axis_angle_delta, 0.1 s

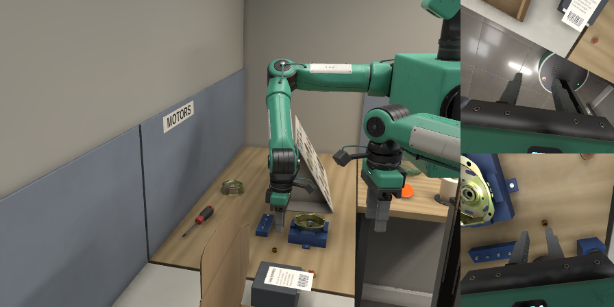R 496 4 925, -1 0 -100, 28 96 0, 28. L 346 370 1138, 0 0 -100, 0 -100 0, 51. Base. Camera 660 1187 1563, -1 -95 -32, -100 1 0

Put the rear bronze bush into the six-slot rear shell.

right position: 1.6 1.1 -2.9; rotation: 0.52 -0.85 0.04 0.4
left position: 0.0 0.0 0.0
base: 0.0 0.0 0.0
